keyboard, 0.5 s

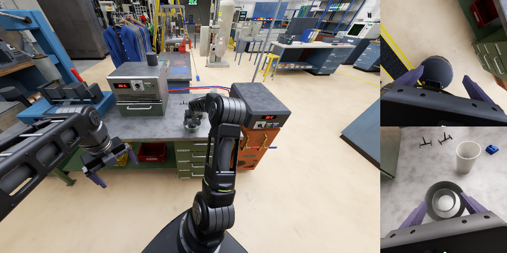R 18 603 744, -5 83 55, 100 0 9, 93. L -267 454 239, 0 100 0, 69 0 72, 110. Camera 709, 0 67 74, 100 0 0

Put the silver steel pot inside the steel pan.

R> d5 r47 s54 z17
